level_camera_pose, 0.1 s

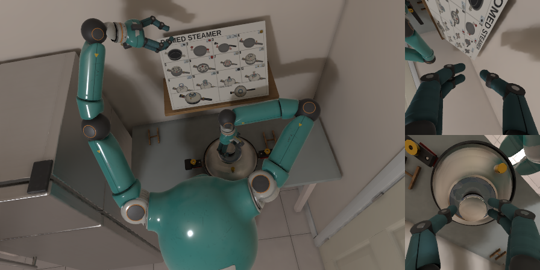R -17 1156 633, 0 100 -1, -68 0 -73, 56, tips 0 -37 146, 12 36 146, -12 36 147. L -197 621 783, 77 48 42, -19 -44 87, 26, tips 0 22 146, 12 -21 147, -12 -21 147. Base. Camera 2178, -10 85 52, 99 12 0
R496789408500600499432500427056t500500500i500500500m500500500 L451655446577548542481456587026t500500500i500500500m500500500 B500500500

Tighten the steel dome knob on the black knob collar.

R496786408500600499432500427057
